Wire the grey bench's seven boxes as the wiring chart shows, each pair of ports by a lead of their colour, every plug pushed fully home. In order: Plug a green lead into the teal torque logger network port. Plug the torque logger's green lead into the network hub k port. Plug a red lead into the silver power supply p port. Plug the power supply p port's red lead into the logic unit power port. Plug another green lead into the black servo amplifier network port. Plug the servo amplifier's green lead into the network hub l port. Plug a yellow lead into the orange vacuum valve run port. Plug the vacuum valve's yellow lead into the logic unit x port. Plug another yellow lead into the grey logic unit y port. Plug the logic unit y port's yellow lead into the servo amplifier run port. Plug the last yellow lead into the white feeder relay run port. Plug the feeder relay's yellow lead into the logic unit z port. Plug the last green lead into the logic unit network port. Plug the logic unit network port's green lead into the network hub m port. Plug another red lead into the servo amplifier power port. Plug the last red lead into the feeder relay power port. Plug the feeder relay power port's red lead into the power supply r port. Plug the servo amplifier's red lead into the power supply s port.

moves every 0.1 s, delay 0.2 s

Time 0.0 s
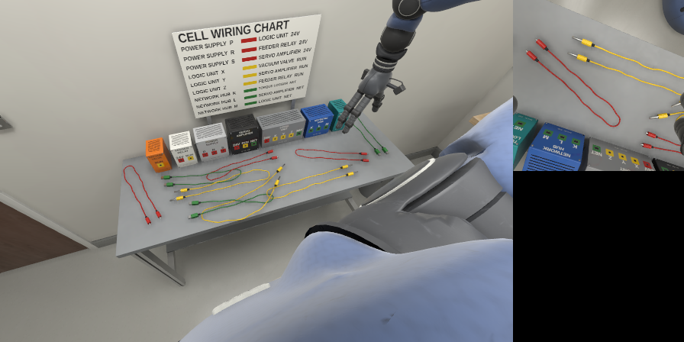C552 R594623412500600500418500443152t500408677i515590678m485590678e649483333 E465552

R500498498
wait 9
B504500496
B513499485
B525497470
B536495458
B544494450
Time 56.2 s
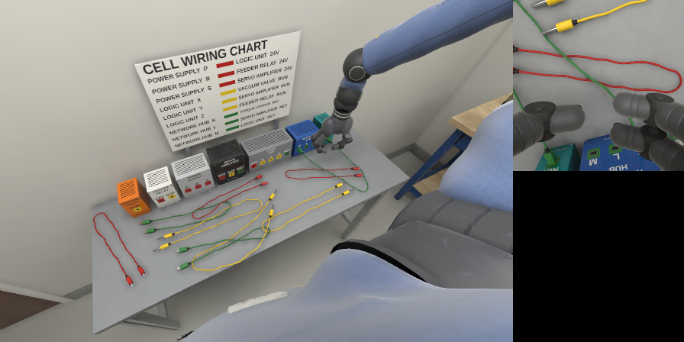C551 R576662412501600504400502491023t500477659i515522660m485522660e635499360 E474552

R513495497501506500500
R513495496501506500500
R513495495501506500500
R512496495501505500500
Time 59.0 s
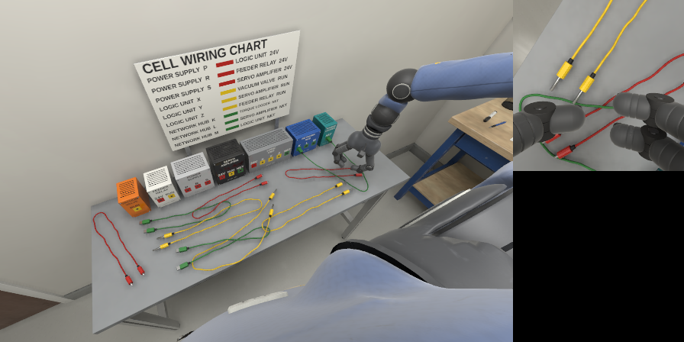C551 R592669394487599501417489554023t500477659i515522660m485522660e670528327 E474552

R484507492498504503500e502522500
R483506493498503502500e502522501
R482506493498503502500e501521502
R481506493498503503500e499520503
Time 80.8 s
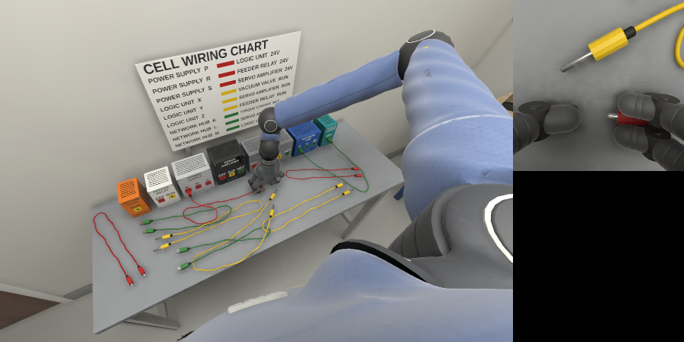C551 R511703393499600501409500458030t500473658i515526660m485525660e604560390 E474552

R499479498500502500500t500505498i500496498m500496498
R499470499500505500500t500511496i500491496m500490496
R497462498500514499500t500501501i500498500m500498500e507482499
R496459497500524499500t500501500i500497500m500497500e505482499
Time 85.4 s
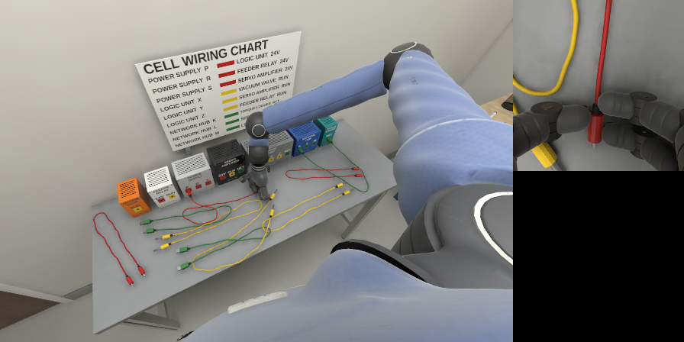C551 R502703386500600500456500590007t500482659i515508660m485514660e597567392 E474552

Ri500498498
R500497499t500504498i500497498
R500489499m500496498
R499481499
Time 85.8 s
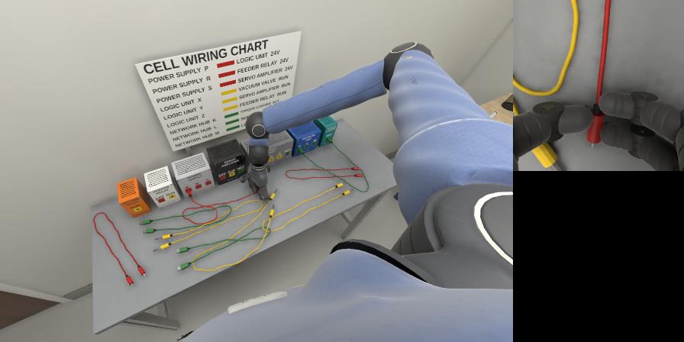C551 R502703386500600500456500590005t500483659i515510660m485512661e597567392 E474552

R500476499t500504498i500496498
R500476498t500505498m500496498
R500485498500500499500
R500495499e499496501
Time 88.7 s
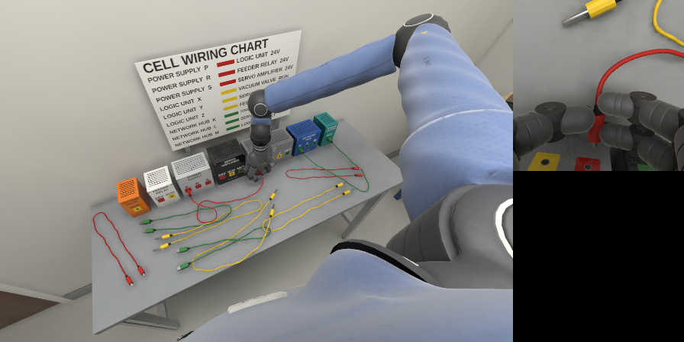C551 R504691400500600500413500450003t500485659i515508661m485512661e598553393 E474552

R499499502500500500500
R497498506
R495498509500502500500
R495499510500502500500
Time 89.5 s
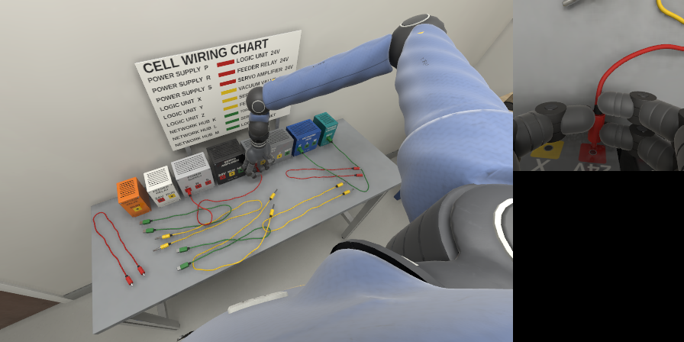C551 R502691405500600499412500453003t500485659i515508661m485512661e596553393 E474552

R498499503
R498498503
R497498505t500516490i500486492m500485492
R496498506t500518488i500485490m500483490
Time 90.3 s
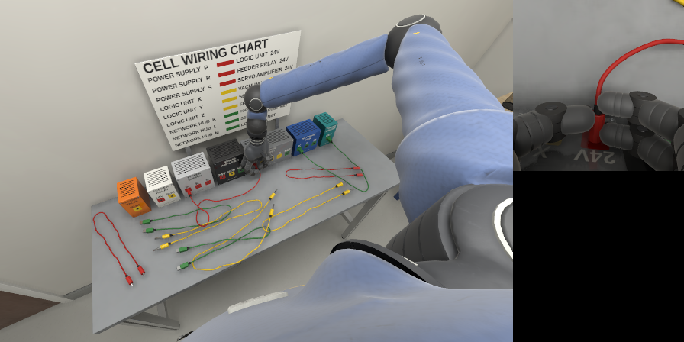C551 R500691409500600499412500453003t500485659i515508661m485512661e594554394 E474552

hold
hold
R498498502e500498500
R500498499m500482490e500496500
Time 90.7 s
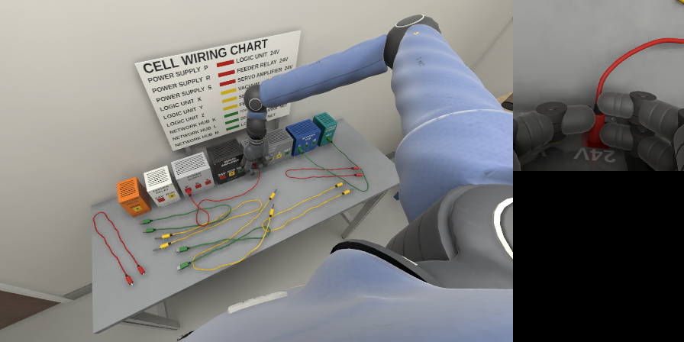C551 R500691409500600499412500453003t500486659i515508661m485512661e593554395 E474552

Rt500514490i500489492m500487492e500498500
R500498499t500504497i500501497m500498497
Rt500496500i500509499m500505499
Rt500495500i500509499m500506499
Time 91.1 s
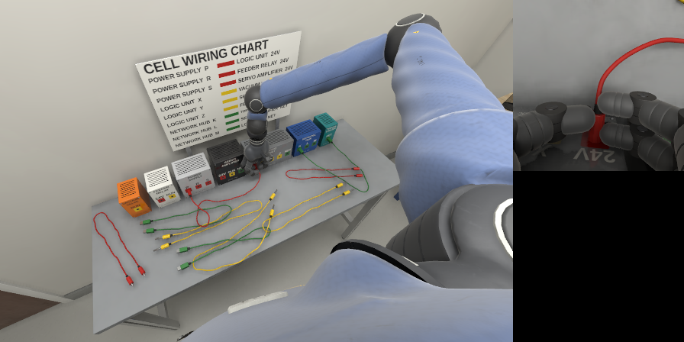C551 R501691408500600500412500453003t500485659i515509661m485512661e594553394 E474552

Rt500494500i500508500m500505500
Rt500497500i500504500m500504500
Ri500501500
hold
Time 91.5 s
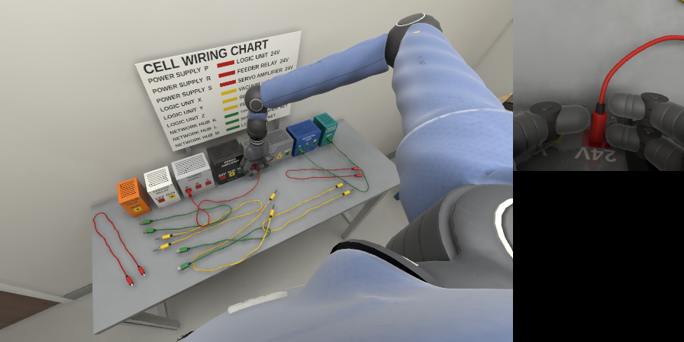C551 R501691408500600500412500453016t500480659i515518660m485518660e594553394 E474552

R500495498t500501500
R500491496
R497486493500499500500m500499500
R491483490500498499500
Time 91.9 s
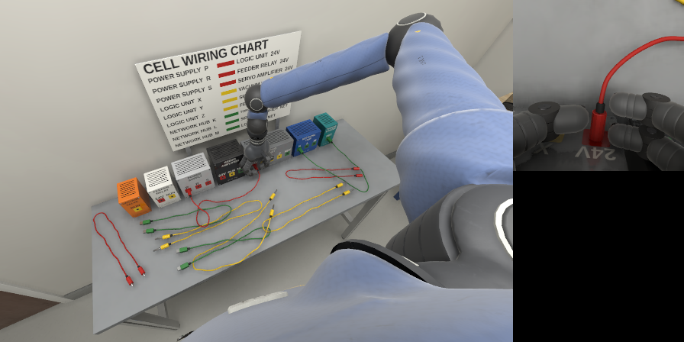C551 R501690408500600500412500453017t500480659i515519660m485520660e594553394 E474552

R478482483500496499500m500498500
R464483476500494500500t500496500i500503500m500502500
R459485473500492500500e465495510
R458487471500491500500e461495510
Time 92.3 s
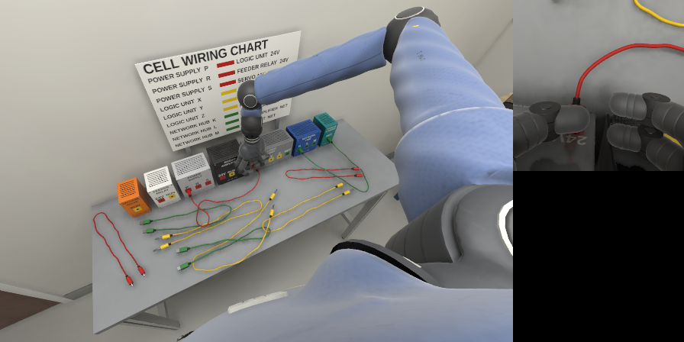C551 R494684403500600500414500449016t500481659i515519660m485519660e591550395 E474552

R458490472500490500500e460498509
R459494472500488500500e459500508
R459496471500486500500e457502507
R458497471500485500500e455503505
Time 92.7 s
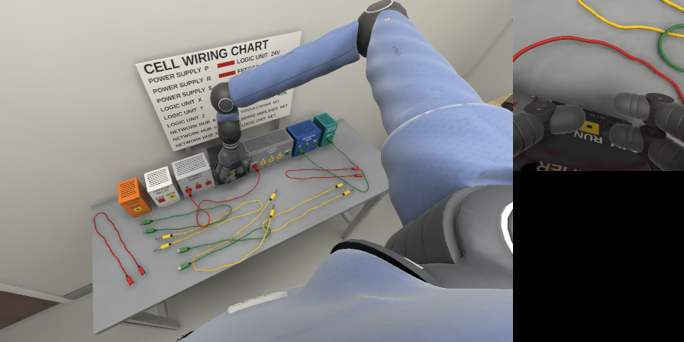C551 R475679391500600500423500437022t500477659i515521660m485521660e575548399 E474552

R457499472500485500500e454503504
R457499472500485500500
R458498471500485501500
R458498471500485501500e455501498
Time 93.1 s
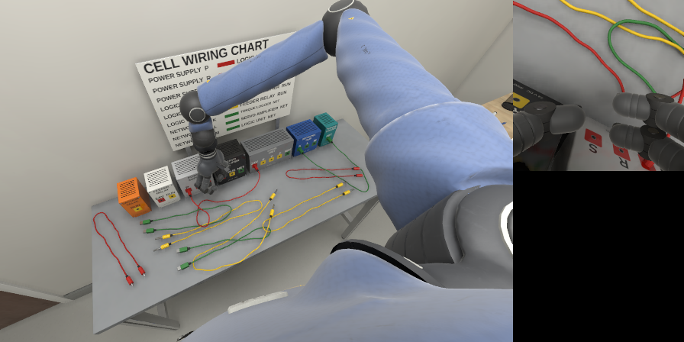C551 R456678379500600500439501420022t500477659i515521660m485521660e553548402 E474552

R458499471500485500500
R458499472500485500500
R458499472500485501500e455502493
R458498472500485501500e455500491
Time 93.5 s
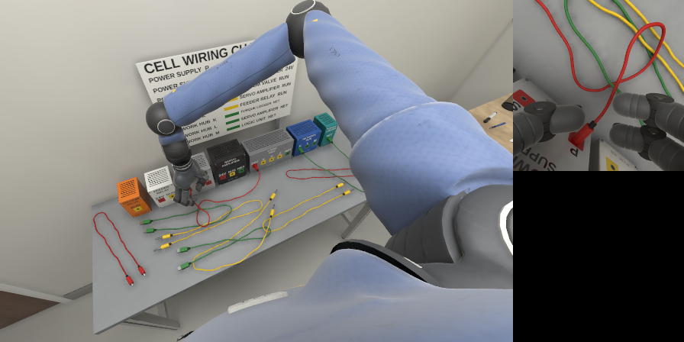C551 R438678366500600500460500409022t500477659i515521660m485521660e532548401 E474552

R458499472500485501500e455502489
R459500472500486500500
R460501473500488500500
R462504474500490501500
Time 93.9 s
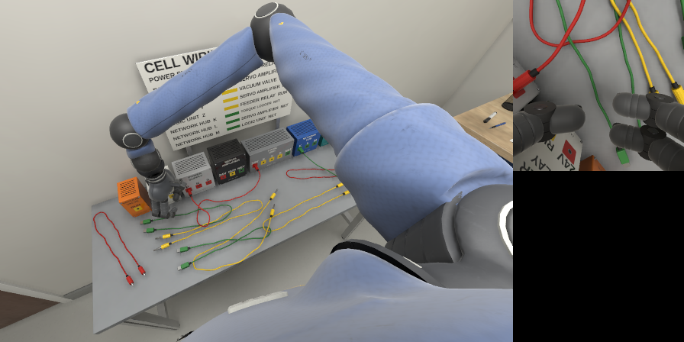C551 R419678355500600500482500402022t500477659i515521660m485521660e511549396 E474552

R464506476500492501500e464506484
R468508478500494501500e466506485
R473508481500495501500
R481506485
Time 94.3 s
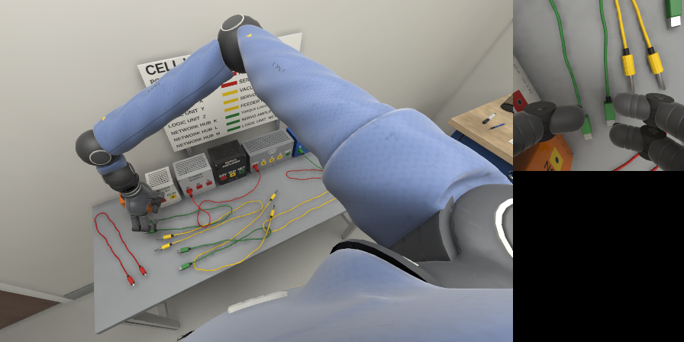C551 R403683344500600500496500400022t500477659i515521660m485521660e492553389 E474552

R489499493501499501500
R497500497
hold
hold
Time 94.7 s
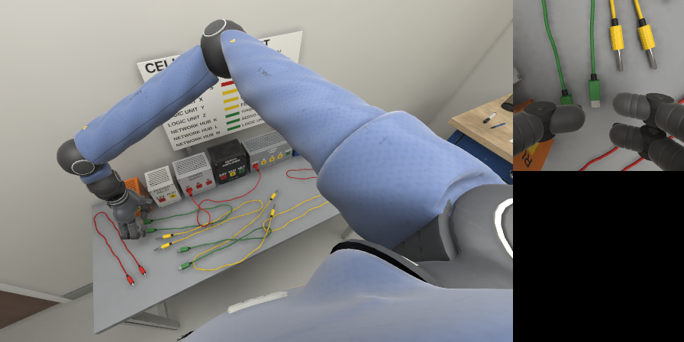C551 R396683340499600500500500400022t500477659i515521660m485521660e483553385 E474552

hold
R501508500500497500500
R503519501500494500500
R505527502500491500500
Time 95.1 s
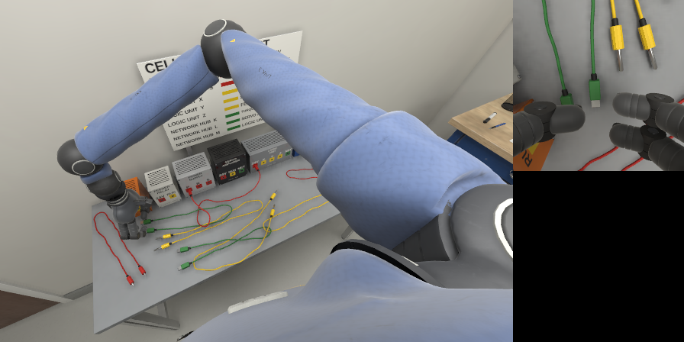C551 R396684340499600500501500400022t500477659i515521660m485521660e483553385 E474552

R505531503500490500500
R504527502500493500500
R501519500
R500514499e498507498
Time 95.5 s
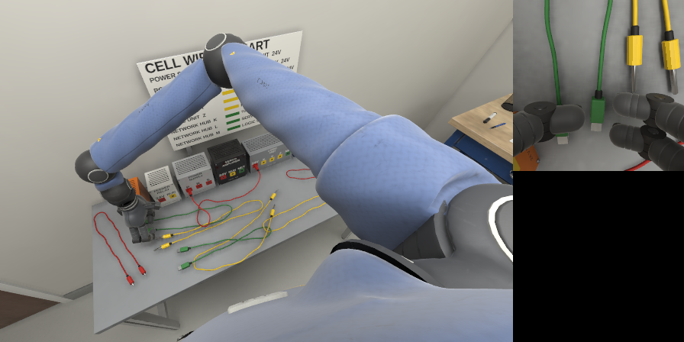C551 R398696341500600500514500401022t500477659i515521660m485521660e483559385 E474552

R500510499e498506498
R500507499
R500506499
R500503499500499500500
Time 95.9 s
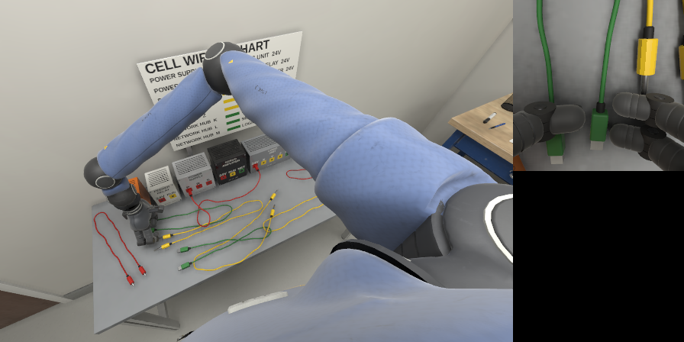C551 R398703341500600500515500401022t500477659i515521660m485521660e483564384 E474552

R500503498i500501501
hold
hold
Ri500502502
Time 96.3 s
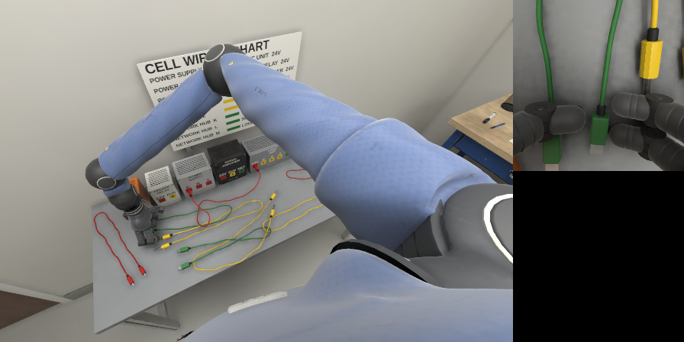C551 R398703342500600499516500401021t500477658i515520659m485521660e482565384 E474552

Rt500505501i500497502m500495501
Ri500497501
Ri500496500m500495500
Rt500504500i500495500m500495500
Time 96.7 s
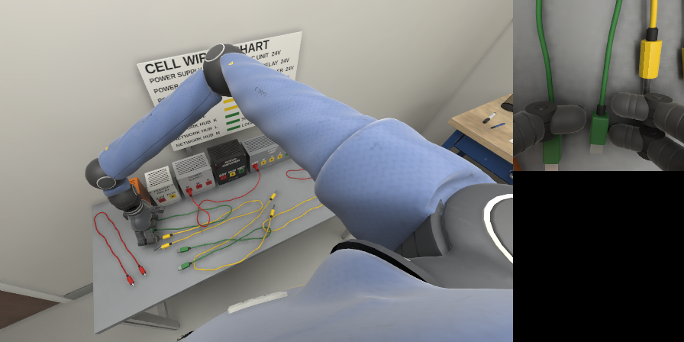C551 R398703342500600499516499401018t500479658i515519660m485519660e482565384 E474552

Rm500495500
Rt500498500i500496501m500500501
Ri500496500m500501500
Ri500495500
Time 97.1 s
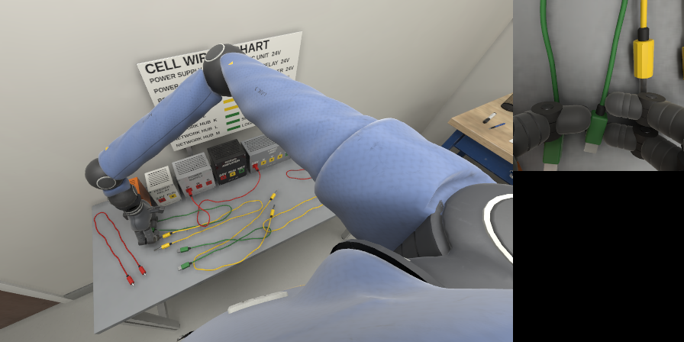C551 R398703342499600499516500401010t500482658i515515660m485514660e482565384 E474552

hold
Ri500496501
Ri500496501
Rt500504499i500499499m500498499
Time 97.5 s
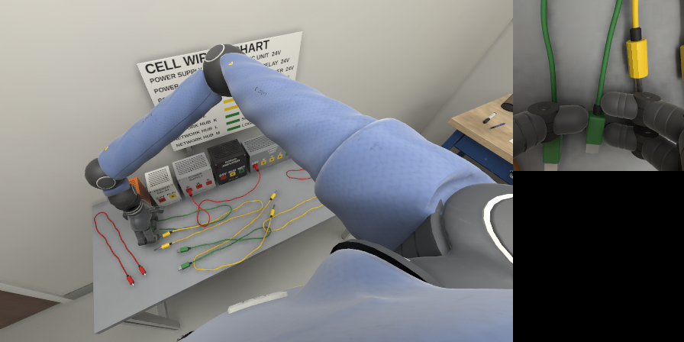C551 R398703341500600499516499401011t500480658i515511660m485515660e482565384 E474552

R501501500t500508497i500496497m500494497
R501498500t500512494i500493495m500490495
R500491499t500512494i500491495m500490495
R500483498t500510495i500492496m500491496
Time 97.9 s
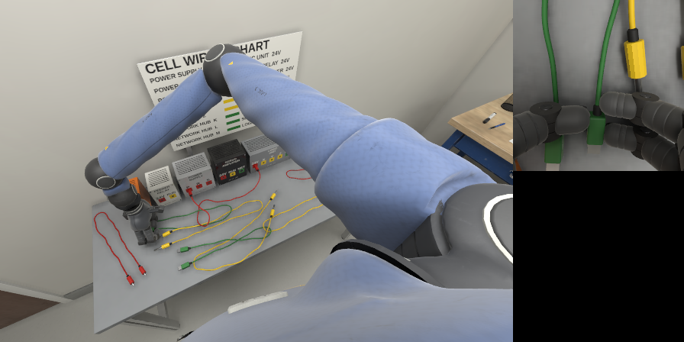C551 R398703342500600499516499401008t500482658i515510659m485514660e482565384 E474552

R500477498t500508496i500494497m500493497
R500475499
R500481499
R499491499t500508496
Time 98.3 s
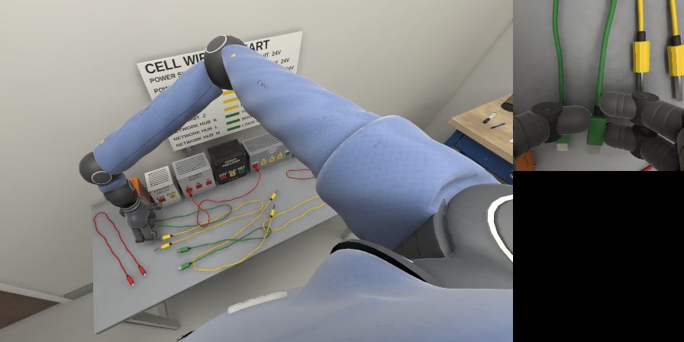C551 R398696341499600500516500401007t500483658i515510659m485514660e484561385 E474552

hold
hold
hold
R510494504500503500500t500512494i500490495m500490495
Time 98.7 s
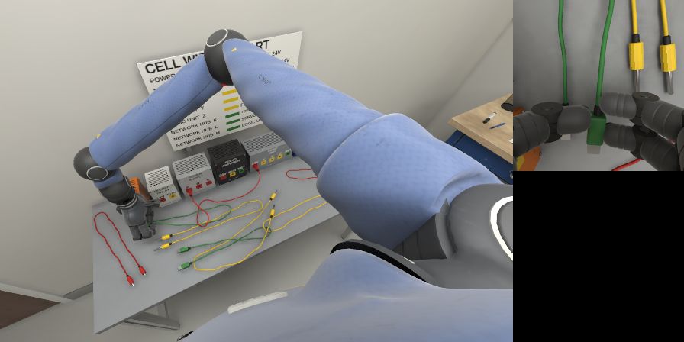C551 R398692341499600499516500401007t500483658i515510659m485514660e484557385 E474552

R521488509500505500500t500513493m500489494e520491511
R529483514500506500500t500514492i500488494m500488494e529486515
R535481517499509500500t500513493i500489494
R540483520499512499500t500515491i500488493m500486493
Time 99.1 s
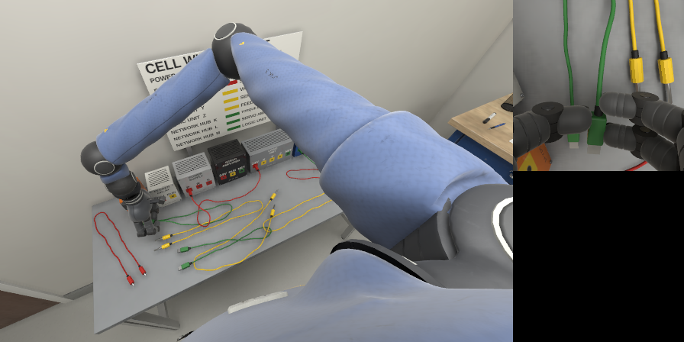C551 R404689344499600500511500401007t500483658i515510660m485514660e489555388 E474552

R542487521499514499500t500517490i500486492m500485492
R542492521499516499500t500519489i500485491m500484492e547496515
R543496521499519499500e548498513
R543498521499520499500i500485491
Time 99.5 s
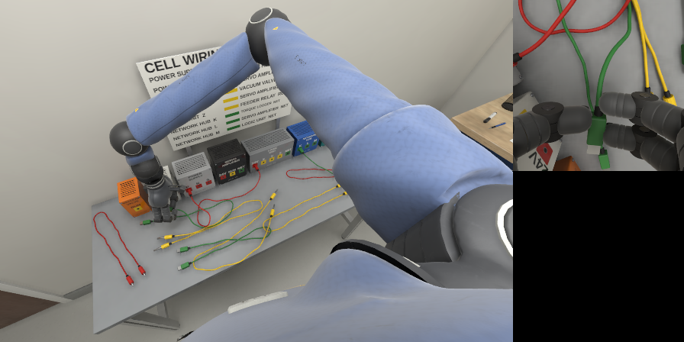C551 R422682354499600499491499400006t500483658i515509659m485514660e508551396 E474552

R543499521499520499500i500484491m500483491
R543499522499520499500
R543499522499520499500e552501505
R544499521499521500500e553499503
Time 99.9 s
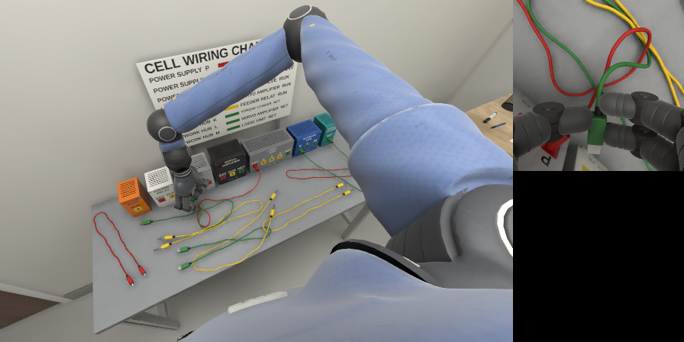C551 R441682363499600497461497408006t500484658i515509659m485514660e530551400 E474552

R543499521499521500500
R543499521499520500500
R542498522499519500500
R543503520499517499500e549501494
